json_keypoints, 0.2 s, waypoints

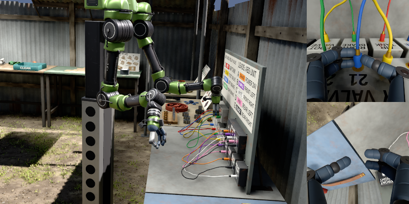R 370 -418 194, 26 -4 -96, 17 99 1, 24, tips 0 -21 129, 12 20 131, -12 20 130. L 582 286 183, 7 1 -100, -11 99 0, 7, tips 0 12 128, 12 -12 130, -12 -12 130. Base. Camera 680 -1820 766, -23 94 -24, 97 25 5
{"right": {"points": [338.1, -413.7, 309.2, 366.0, -440.0, 193.5, 373.4, -396.9, 193.7], "thumb": [0.0, -21.0, 129.4], "index": [11.5, 19.8, 130.6], "middle": [-11.5, 19.9, 130.3]}, "left": {"points": [573.4, 284.3, 303.1, 580.9, 299.1, 183.5, 583.8, 272.0, 183.4], "thumb": [0.0, 12.4, 127.8], "index": [11.5, -11.9, 130.2], "middle": [-11.5, -11.9, 129.8]}, "base": [0.0, 0.0, 0.000]}

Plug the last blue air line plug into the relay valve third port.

{"right": {"points": [339.0, -413.9, 309.0, 366.7, -440.5, 193.1, 374.1, -396.8, 193.4], "thumb": [0.0, -20.8, 129.4], "index": [11.5, 20.1, 130.7], "middle": [-11.5, 20.2, 130.4]}, "left": {"points": [586.7, 287.5, 304.4, 595.4, 298.7, 184.8, 597.5, 278.8, 184.8], "thumb": [0.0, -1.1, 120.8], "index": [11.5, 4.0, 118.3], "middle": [-11.5, 2.8, 120.2]}, "base": [-0.1, 0.0, 0.000]}
